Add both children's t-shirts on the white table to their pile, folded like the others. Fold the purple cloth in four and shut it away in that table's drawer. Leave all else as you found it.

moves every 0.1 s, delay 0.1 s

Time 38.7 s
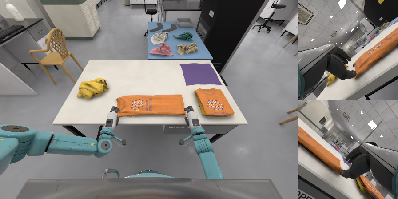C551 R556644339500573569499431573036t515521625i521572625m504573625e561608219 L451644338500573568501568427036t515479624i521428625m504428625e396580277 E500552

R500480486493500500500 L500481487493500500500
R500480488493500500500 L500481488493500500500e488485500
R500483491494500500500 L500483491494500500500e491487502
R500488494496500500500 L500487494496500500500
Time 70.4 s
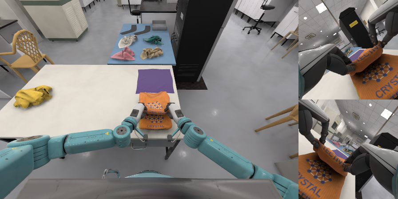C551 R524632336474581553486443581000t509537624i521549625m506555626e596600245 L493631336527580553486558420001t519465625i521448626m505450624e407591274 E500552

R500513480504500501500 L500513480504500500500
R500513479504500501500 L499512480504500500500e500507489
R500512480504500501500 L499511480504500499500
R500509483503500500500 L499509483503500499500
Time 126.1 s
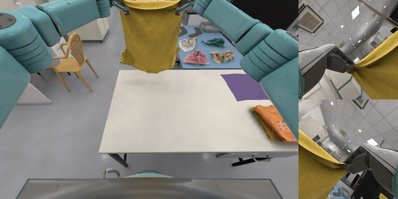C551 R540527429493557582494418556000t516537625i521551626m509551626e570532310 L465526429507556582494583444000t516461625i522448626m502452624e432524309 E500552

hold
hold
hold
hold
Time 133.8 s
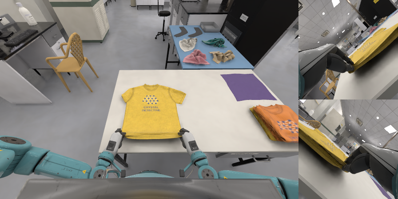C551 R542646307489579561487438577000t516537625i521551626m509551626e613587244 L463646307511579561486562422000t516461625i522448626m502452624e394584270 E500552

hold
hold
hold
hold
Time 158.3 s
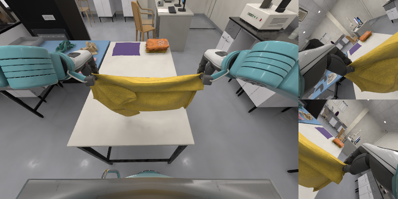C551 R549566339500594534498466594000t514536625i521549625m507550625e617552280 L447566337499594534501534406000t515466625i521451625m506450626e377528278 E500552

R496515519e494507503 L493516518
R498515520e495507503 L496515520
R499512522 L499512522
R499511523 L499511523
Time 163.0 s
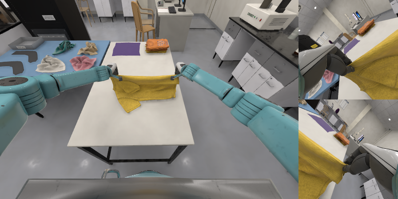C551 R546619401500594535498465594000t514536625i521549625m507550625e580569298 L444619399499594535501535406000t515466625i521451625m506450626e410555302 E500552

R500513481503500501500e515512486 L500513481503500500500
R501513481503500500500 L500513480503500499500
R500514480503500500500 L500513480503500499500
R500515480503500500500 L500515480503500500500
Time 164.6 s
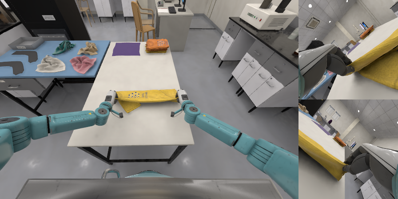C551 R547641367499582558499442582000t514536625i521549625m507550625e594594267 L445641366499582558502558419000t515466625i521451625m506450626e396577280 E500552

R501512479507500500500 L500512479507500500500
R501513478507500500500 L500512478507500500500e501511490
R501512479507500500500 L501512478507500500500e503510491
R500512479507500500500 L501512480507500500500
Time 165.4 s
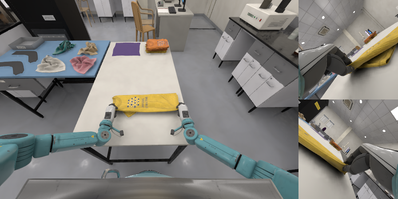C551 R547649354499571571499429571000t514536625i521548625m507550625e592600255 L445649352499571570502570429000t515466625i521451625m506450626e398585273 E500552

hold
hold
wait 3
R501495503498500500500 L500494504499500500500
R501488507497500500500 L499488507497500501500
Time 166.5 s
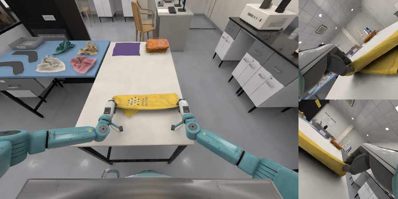C551 R547641358499576564499436576000t514536625i521548625m507550625e596596259 L445641357498576565501565424000t515466625i521451625m506450626e394579276 E500552

R500475517493499500500 L499475517493500500500e493480513
R500476518493499500500 L500476518494500500500
R500477518494500500500 L500476518494500500500
R499477518495500500500 L499477518494500500500
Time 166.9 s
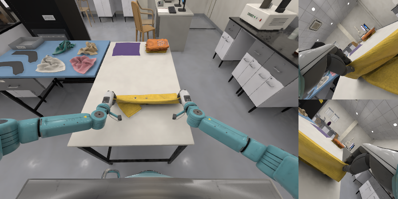C551 R547632365499582557499443582000t514536625i521548625m507550625e598592265 L445632363498582558501558418000t515466625i521451625m506450626e391573279 E500552

R499477518495500500500 L499477519495500500500
R499477519494500500500 L500477520495500499500
R500478520494500500500 L501478520495500499500
R500479521495500500500 L500479520495500500500e503481514
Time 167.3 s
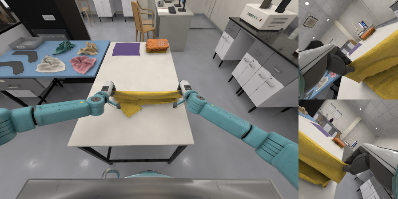C551 R547623372499586551499449586000t514536625i521548625m507550625e599586274 L444623370499586551502551414000t515466625i521451625m506450626e391566284 E500552

R500480522495500500500 L500480521495500500500
R500481521496500500500 L499481521495500500500
R500484518497500500500 L499484518496500500500
R499489513498500500500 L500488513
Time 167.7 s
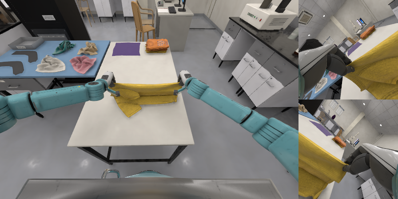C551 R547614381499590544499456590000t514536625i521548625m507550625e597580282 L444614379499589545502545411000t515466625i521451625m506450626e393559289 E500552

R499494507 L500494507499500500500
R500498502
hold
hold
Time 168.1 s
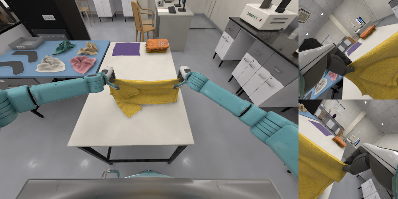C551 R546611384499590543498457590000t514536625i521548625m507550625e595577286 L444611382499590543502543410000t515466625i521451625m506450626e394557291 E500552

hold
hold
R501500500499500500500
hold
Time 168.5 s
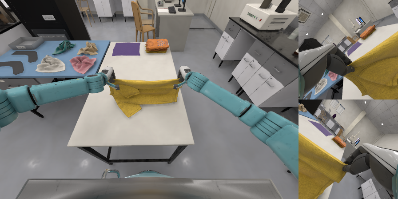C551 R547611384499590543499457590000t514536625i521548625m507550625e595578285 L444611382499590543502543410000t515466625i521451625m506450626e394557291 E500552

R501500500
hold
hold
hold
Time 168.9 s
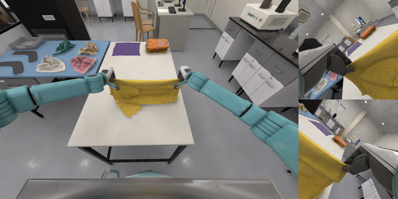C551 R547611384499591542499458591000t514536625i521548625m507550625e595577286 L444611382499590543502543410000t515466625i521451625m506450626e394557291 E500552

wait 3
R500502495 L500501495
R500504490501500499500 L500503490
R500507485e507504491 L500507485
R500509481501500500500e508505489 L501509481501501500500
R499511479501500500500e508507486 L501512479
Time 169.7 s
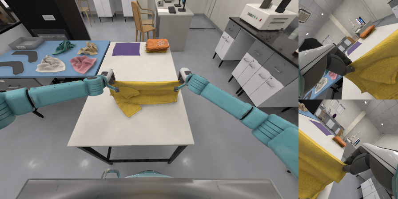C551 R547613381500590543498457590000t514536625i521548625m507550625e597579283 L444613379499590543502543410000t515466625i521451625m506450626e392558289 E500552

R500512480502500500500e507509485 L500512480501500500500
R500514481503500500500e506510485 L500514481502500500500
R501515481503500500500 L500515482503500500500
R500516482503500500500 L500516482503500500500
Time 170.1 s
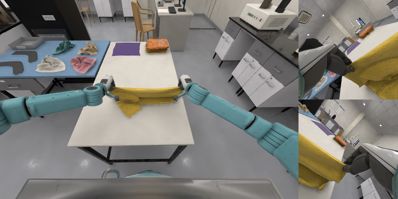C551 R547618372500589546498454589000t514536625i521548625m507550625e600582277 L445618370499589545501545411000t515466625i521451625m506450626e390561285 E500552

R500516483503500500500 L501516482503500500500
R500517483503500500500 L501517482503500500500e499509492
R501517483503500500500 L500517483503500500500
R501517483504500500500 L500517483504500500500
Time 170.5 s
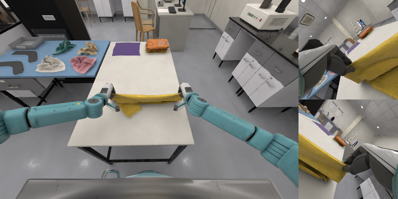C551 R547625365500587549498451587000t514536625i521548625m507550625e601586270 L445624363499587549501549413000t515466625i521451625m506450626e388566281 E500552

R500517483504500500500 L500517482504500500500
R500517482505500500500 L500516482505500500500
R500517482505500500500 L500517483505500500500
R501517482505500500500 L500517483505500500500
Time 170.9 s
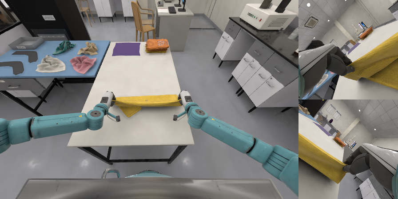C551 R547632358500584555498445584000t514536625i521548625m507550625e601591263 L445631356499584554501554416000t515466625i521451625m506450626e388571277 E500552

R500517483505500500500 L501517483505500500500
R500517483505500500500e499507485 L500516482505500500500e503511493
R500516482505500500500 L500516482505500500500e504511494
R501516482506500500500 L500516482506500500500e505512492
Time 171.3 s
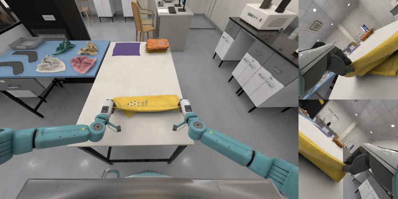C551 R547639351499580561498439580000t514536625i521548625m507550625e600595255 L445638349499580560501560420000t515466625i521451625m506450626e389576273 E500552

R501516481506500500500 L501516481506500500500e506513491
R501516481506500500500 L500515480506500500500
R500515481506500500500 L500514481506500500500
R500512485505500500500 L500512484505500500500
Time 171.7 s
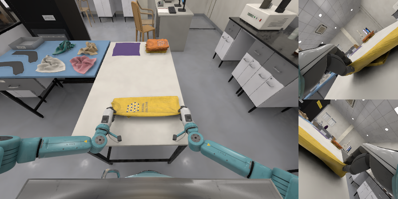C551 R548645343499574567498433574000t514536625i521548625m507550625e599597249 L445645341499574567501567426000t515466625i521451625m506450626e391582269 E500552

R500508489503500500500 L500509489
R500504494 L500505494501500500500
R500501498
L500500500
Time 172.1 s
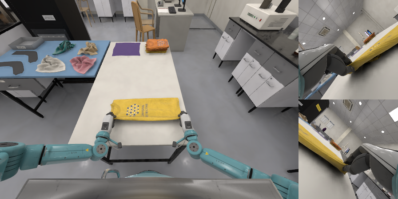C551 R547649338499571571498429571000t514536625i521548625m507550625e598599245 L445648336499571570501570429000t515466625i521451625m506450626e393585267 E500552

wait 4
R500499500
hold
hold
hold
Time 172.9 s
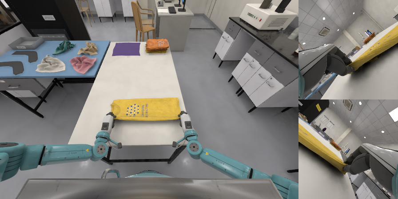C551 R547648338499571571498429571000t514536625i521548625m507550625e598599245 L445648336499571570501570429000t515466625i521451625m506450626e393585267 E500552

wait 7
Rt506536482 Lt504465484i497523488
Rt504524490i498490495m498495496 Lt502477491i499511495m499504496
Rt502501498i500510500m497511500 Lt501498498i500491500m498488499
Rt502486500i500520501m498521500 Lt500512500i500478500m498479500
Rt502482500i501522500m498518500 Lt499516500i498477500m498481500
Ri500518500m499515500 Li499482500m499486500
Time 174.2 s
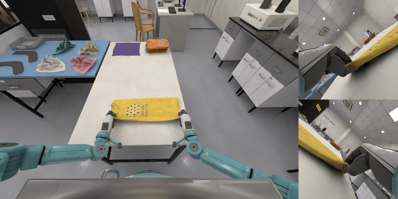C551 R547648338499571571498429571016t515531624i521561626m505564625e598599245 L445648336499571570501570429017t516469624i522439625m505436625e393585267 E500552

Rt500493500i500508499m499506500 Lt500506500i499493500m500495500
Rt500499500i500502500 Li500499500
Ri500499500
hold
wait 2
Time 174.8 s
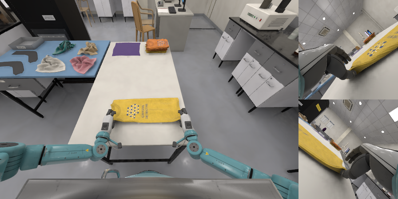C551 R547648338499571571498429571037t515521624i521573625m504573625e598599245 L445648336499571570501570429036t515479624i521427625m504427625e393585267 E500552

L500500499
R500499495 L500499495
R500498489 L500498490
R500495482 L501496483501499501500
R500492478500500501500 L501493479500499501500
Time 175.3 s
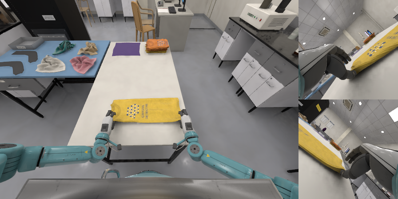C551 R548648335499571571498429571037t515521624i521573625m504573625e599598244 L445648333499571570501570429036t515479624i521427625m504427625e392585266 E500552

R501488480496500501500 L500489480496500500500
R501485484492500500500 L500485484492500500500e485487498
R500481488488500500500 L500481488489500500500e484482501
R500478491486500500500 L500478491486500500500
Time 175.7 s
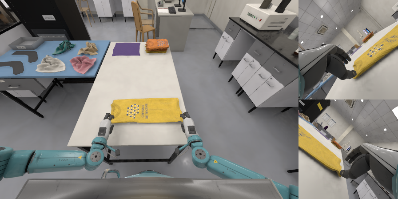C551 R548642327499576565499435576037t515521624i521572625m504573625e604595239 L445642325498576565501565424036t515479624i521428625m504427625e388582263 E500552

R500475493486500500500 L500475493486500499500
R500474495487500500500 L501474495487500499500
R500473497488500500500 L500473497488500500500
R500474498489500499500e510488516 L500474498488500500500
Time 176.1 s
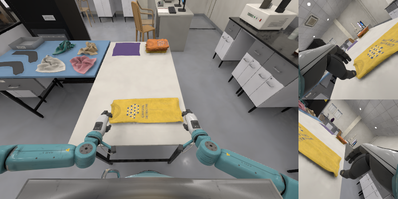C551 R548632324499587549499451587037t515521624i521572625m504573625e610590241 L445633322499587549502549413036t515479624i521428625m504427625e381574263 E500552

R500479499491500499500 L500478499491500500500
R499485499493500500500 L500484500494500500500
R500492500 L500492500
R500497500 L500498500499500500500
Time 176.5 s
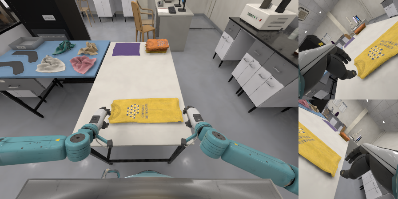C551 R548625323499592538499462592037t515521624i521572625m504573625e613586246 L445625321499592538502538408036t515479624i521428625m504427625e378568264 E500552

hold
L500500501
hold
B500498502
B498492507
B496484514
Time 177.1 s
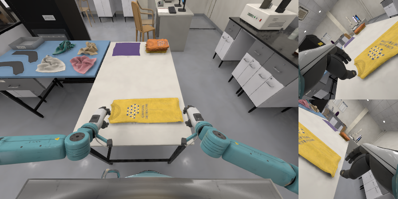C551 R548624323499592538499462592037t515521624i521572625m504573625e614586247 L445625321499593538502538407036t515479624i521428625m504427625e378567264 E500552

B495476522
B493469529
B492462535
B491455541
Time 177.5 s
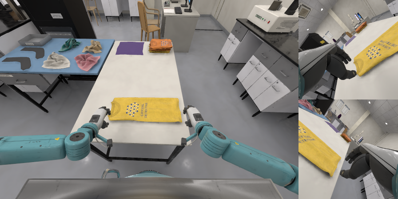C551 R548624323499592538499462592037t515521624i521572625m504573625e613586246 L446625321499593538502538407036t515479624i521428625m504427625e378567264 E500552

B490449547
B489444552
B488439556
B488436559
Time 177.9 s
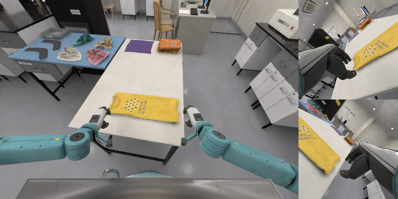C551 R548624323499592538499462592037t515521624i521572625m504573625e613586247 L445625321499593538502538407036t515479624i521428625m504427625e378567264 E500552

B488434561
B488432562
B488431563
B488432563
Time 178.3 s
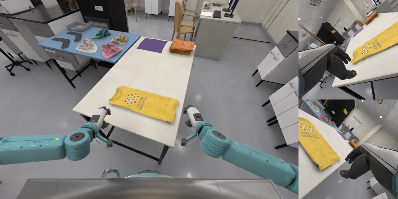C551 R548624323499592538499462592037t515521624i521572625m504573625e613586247 L445625321499593538502538407036t515479624i521428625m504427625e378567264 E500552

B488433562
B488436559
B488439556
B489444552
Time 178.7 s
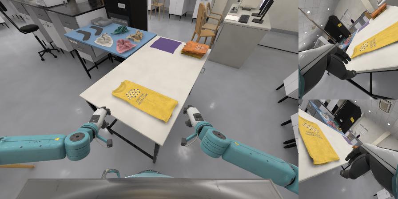C551 R548624323499592538499462592037t515521624i521572625m504573625e613586247 L445624321499593538502538407036t515479624i521428625m504427625e378567264 E500552

B490449548
B491454543
B492460537
L500500500 B493468530
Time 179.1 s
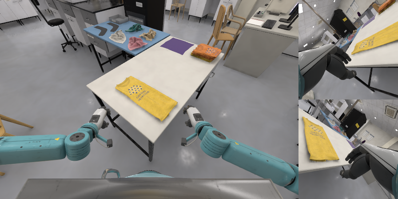C551 R548624323499592538499462592037t515521624i521572625m504573625e613586247 L445624321499593538502538407036t515479624i521428625m504427625e378567264 E500552

B495476522
B496483515
B498491508
B500496505
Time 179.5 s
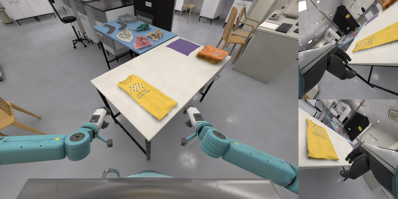C551 R548624323499592538499462592037t515521624i521572625m504573625e613586247 L445624321499593538502538407036t515479624i521428625m504427625e378567264 E500552

B503493508
B506485516
B509476526
B512467535
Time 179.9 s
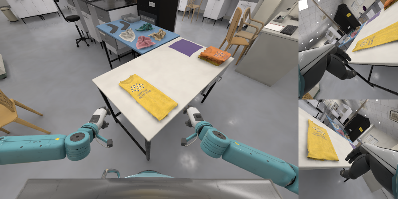C551 R548624323500592538499462592037t515521624i521572625m504573625e614586247 L446625321499593538502538407036t515479624i521428625m504427625e379567265 E500552

B515460542
B518454549
B521449555
B523444560
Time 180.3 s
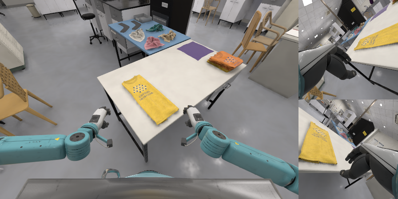C551 R548624323499592538499462592037t515521624i521572625m504573625e614586247 L446624321499593538502538408036t515479624i521428625m504427625e378567265 E500552

B525441564
B526439567
B527438569
B527437569
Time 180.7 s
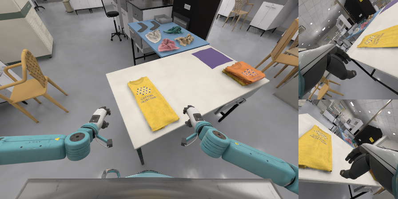C551 R548624323499592538499462592037t515521624i521572625m504573625e613586247 L445624321499593538502538407036t515479624i521428625m504427625e378567265 E500552

B527437568
B526439566
B524442563
B522446559
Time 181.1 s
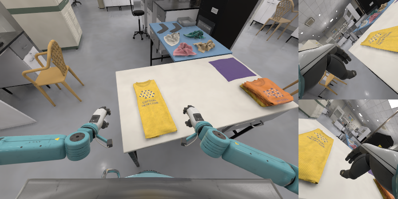C551 R547624323499592538499462592037t515521624i521572625m504573625e615586250 L445624321499593538502538407036t515479624i521428625m504427625e380567263 E500552

B521451554
B518456548
B515462541
B512469533
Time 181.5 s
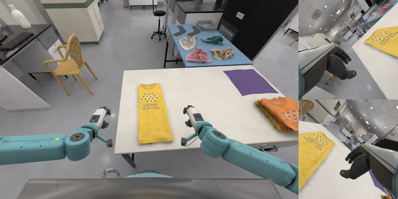C551 R547625323499592538499462592037t515521624i521572625m504573625e613586246 L445624321499593538502538407036t515479624i521428625m504427625e377567264 E500552

B509477525
B505485516
B502494507
hold
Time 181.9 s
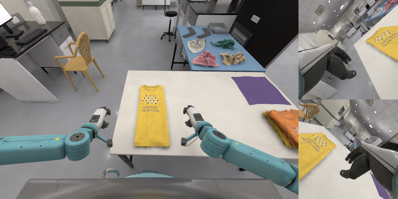C551 R547625323499592538499462592037t515521624i521572625m504573625e613586246 L445624321499593538502538407036t515479624i521428625m504427625e377567264 E500552

hold
hold
hold
hold
